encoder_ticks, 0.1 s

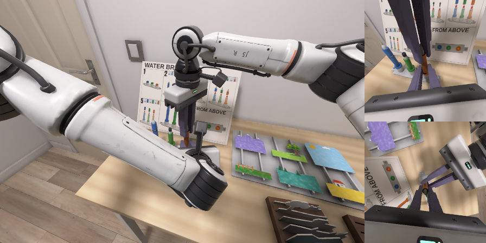R joints 106 26 -91 88 -76 96 -153, 479 -101 966, 0 0 -100, -58 81 0, 18. L joints 115 -13 -118 110 -130 80 129, 473 -101 910, 84 -10 -54, -12 -99 0, 18. Torso joints 287. Base. Head -12 38. Camera 154 -18 1269, 77 -16 -62, -21 -98 0
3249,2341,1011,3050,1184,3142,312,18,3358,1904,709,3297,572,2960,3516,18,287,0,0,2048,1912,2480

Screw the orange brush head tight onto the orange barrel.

3251,2341,1009,3050,1185,3141,356,13,3358,1904,709,3297,572,2959,3515,14,287,0,0,2048,1912,2480
